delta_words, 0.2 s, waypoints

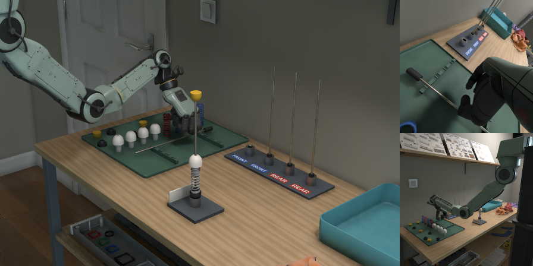R -44 891 2032, -5 99 11, 73 11 -68, 7, tips 22 37 128, 24 75 131, 8 53 90, -13 48 80. Base. Camera 947, 0 40 92, 100 -1 0

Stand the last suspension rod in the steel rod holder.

R left 13 down 7 away 13 tipaway 6 cw 5 tipleft 1 open 1t500500500i500500500m500500499r500500500 B500500500
